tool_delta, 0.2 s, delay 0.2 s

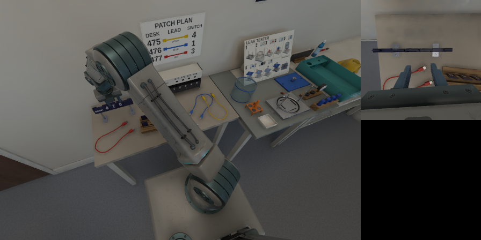R -355 604 534, -10 97 22, 90 -1 43, 44. Base. Camera 766, 0 82 57, 100 0 0

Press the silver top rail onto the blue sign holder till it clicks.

R437583491502493457497 B500500500
